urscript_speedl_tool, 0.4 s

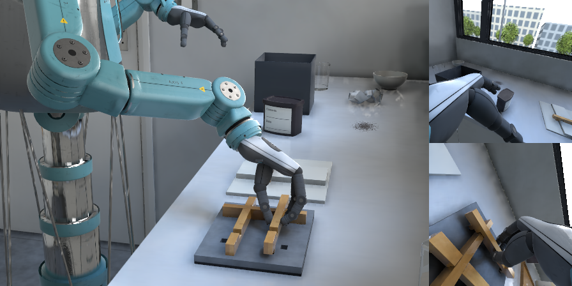R 106 427 940, -5 91 -41, 96 -7 -26, 11, tips 15 33 125, 22 59 126, 4 60 125. L -30 229 1641, 30 63 -71, -92 1 -38, 96, tips 15 12 123, 21 -106 124, 4 -106 125. Base. Camera 472, 0 30 95, 100 0 0

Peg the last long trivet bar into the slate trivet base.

speedl(in_tool([-0.001, -0.003, 0.005, 0.00, 0.00, 0.00]), a=5) # right
rq_move(255) # right
set_thumb([0.000, 0.000, 0.000]) # right
set_index([0.000, 0.000, 0.000]) # right
set_middle([0.000, 0.000, 0.000]) # right
speedl(in_tool([0.000, 0.000, 0.000, 0.00, 0.00, 0.00]), a=5) # left
rq_move(0) # left
set_thumb([0.000, 0.000, 0.000]) # left
set_index([0.000, 0.000, 0.000]) # left
set_middle([0.000, 0.000, 0.000]) # left
set_base([0.000, 0.000, 0.000])
